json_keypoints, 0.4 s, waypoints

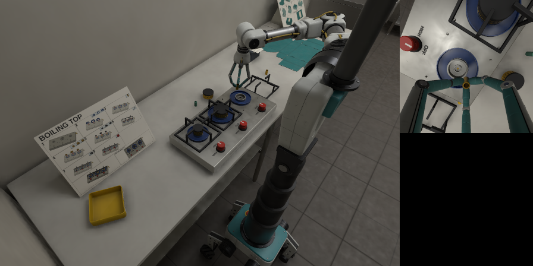R 458 -339 142, 1 -1 -100, 100 0 1, 10, tips 0 -12 199, 10 6 199, -10 5 199. Base. Camera -93 636 946, 43 -52 -73, -76 -65 1
{"arm": {"points": [456.1, -338.6, 261.6, 442.4, -339.2, 141.5, 472.8, -339.2, 141.8], "thumb": [0.0, -12.0, 198.8], "index": [9.8, 5.8, 198.8], "middle": [-10.1, 5.5, 198.8]}, "base": [0.0, 0.0, 0.000]}

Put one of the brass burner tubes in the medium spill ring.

{"arm": {"points": [429.4, -338.3, 226.2, 419.3, -338.7, 106.2, 439.3, -338.9, 106.2], "thumb": [0.0, -3.0, 195.8], "index": [-2.9, -1.3, 193.8], "middle": [2.9, -2.1, 193.1]}, "base": [-0.1, -0.5, 0.000]}
